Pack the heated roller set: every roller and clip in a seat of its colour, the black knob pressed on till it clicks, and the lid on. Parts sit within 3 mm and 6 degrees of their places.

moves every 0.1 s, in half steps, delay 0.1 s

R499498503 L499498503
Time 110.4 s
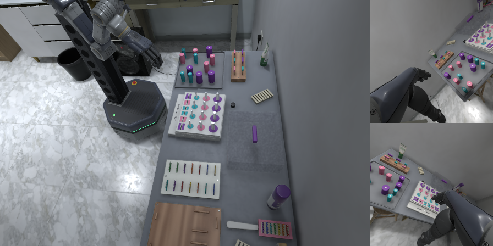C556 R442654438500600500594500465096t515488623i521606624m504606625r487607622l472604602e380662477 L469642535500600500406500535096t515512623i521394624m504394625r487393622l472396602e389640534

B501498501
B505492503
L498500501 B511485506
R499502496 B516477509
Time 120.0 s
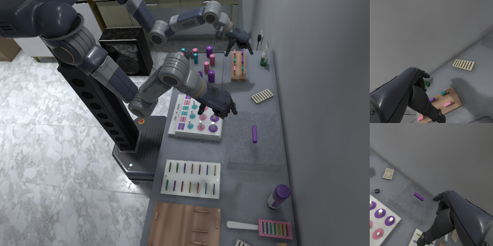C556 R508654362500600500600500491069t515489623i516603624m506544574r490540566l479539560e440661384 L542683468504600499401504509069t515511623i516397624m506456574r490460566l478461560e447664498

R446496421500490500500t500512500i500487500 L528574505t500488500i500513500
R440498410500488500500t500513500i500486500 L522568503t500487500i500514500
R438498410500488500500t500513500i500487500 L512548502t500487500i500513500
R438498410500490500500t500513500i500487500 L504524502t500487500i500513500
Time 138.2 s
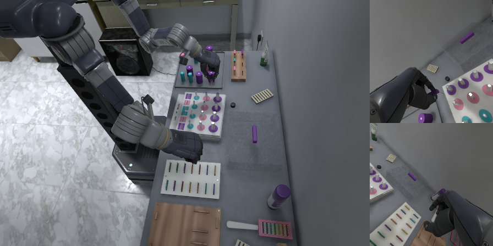C556 R484654326500600500600500506017t515524624i515569626m506544574r490540566l479539560e436658367 L505680428504600499401504512000t515464624i517445625m507455563r490458556l478459551e437668489

L430498418498502500500
L430498418
L430498420500502502500
L430498420500504502500
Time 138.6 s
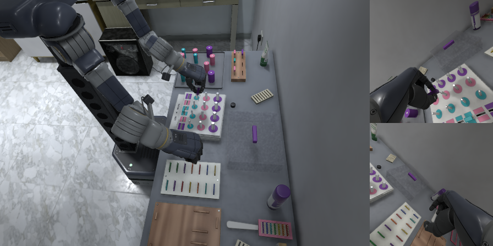C556 R484654326500600500600500506017t515524624i515569626m506544574r490540566l479539560e436658367 L490680410505600499401505513000t515464624i517445625m507455563r490458556l478459551e437665481

L430500418
L436518426
L448546439
L463558461
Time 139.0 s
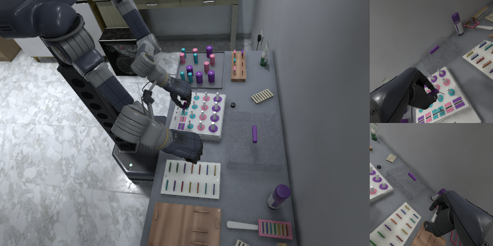C556 R484654326500600500600500506017t515524624i515569626m506544574r490540566l479539560e436658367 L475682392504600499401504515000t515464624i517445625m507455563r490458556l478459551e437661469

L482552484498502500500
L494536498
L498516502
hold
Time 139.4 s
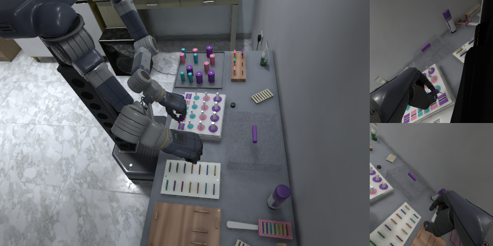C556 R484654326500600500600500506017t515524624i515569626m506544574r490540566l479539560e436658367 L470693386504600499401504515000t515464624i517445625m507455563r490458556l478459551e435661468

L498500502
hold
hold
hold
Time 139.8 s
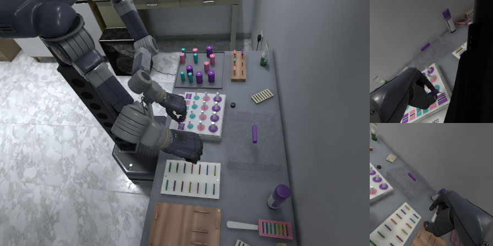C556 R484654326500600500600500506017t515524624i515569626m506544574r490540566l479539560e436658367 L470694386504600499401504515000t515464624i517445625m507455563r490458556l478459551e435661468

R488500482500496500500
R477504459500492500500
R464508433500488500500
R454510415500484500500
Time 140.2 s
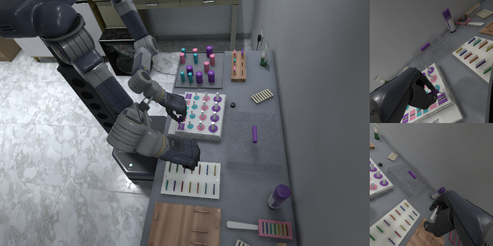C556 R481655319500600500599500511017t515524624i515569626m506544574r490540566l479539560e435657364 L470694386504600499401504515000t515464624i517445625m507455563r490458556l478459551e435662468

R450510409500484500500
R450510409500484500500
R450508409500482500500
R452508413498484500500 Lt502489497i501510497r500499499l500499499
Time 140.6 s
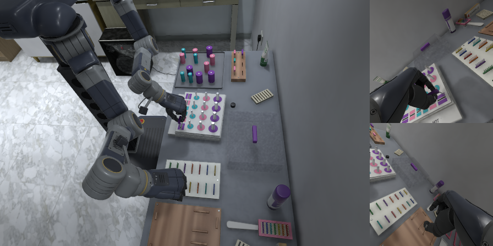C556 R471658298500600501597500523017t515524624i515569626m506544574r490540566l479539560e432650351 L470694386504600499401504516000t515464624i517445625m507455563r490458556l478459551e435662468

R462506431498488500500
R475504455498492500500
R487502480498496500500
hold
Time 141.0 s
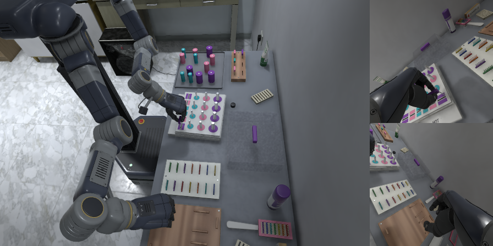C556 R464660285500600501595500531017t515524624i515569626m506544574r490540566l479539560e427640340 L470694386504600499401504516000t515464624i516444626m507455563r490457555l478458550e435662468

R498498502
hold
hold
L496500506
L496502510
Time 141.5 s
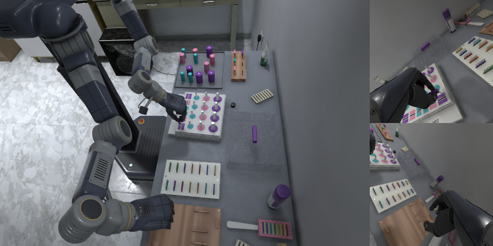C556 R463660284500600500595500532017t515524624i515569626m506544574r490540566l479539560e427640339 L470694386504600499401504515000t515464624i516444626m507455563r490457555l478458550e435662468

L496502508
L498502504
L498502502
L498504502
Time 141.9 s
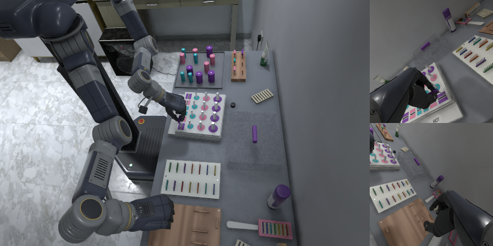C556 R464660284500600500595500531017t515524624i515569626m506544574r490540566l479539560e427640339 L470694387504600499401504516000t515464624i516444626m507455563r490457555l478458550e434662469

L498504502
hold
L498500502
hold
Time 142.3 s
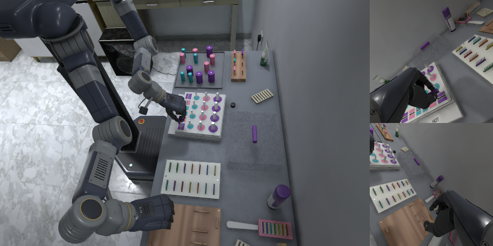C556 R464660284500600500595500531017t515524624i515569626m506544574r490540566l479539560e427640339 L470695387504600499401504515000t515464624i516444626m507455563r490457555l478458550e434662469

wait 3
L498500502
L498504502t501490497i502511496
L498506504
L500506504
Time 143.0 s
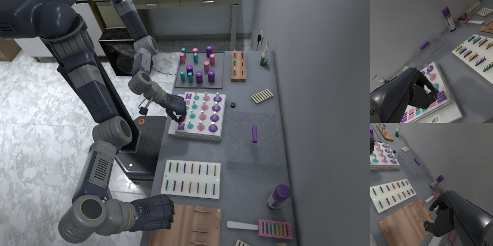C556 R464660284500600500595500531017t515524624i515569626m506544574r490540566l479539560e427640339 L470696387504600499401504516000t515464624i516444626m507455563r490457555l478458550e434662469

L500508502
L498506502
hold
hold
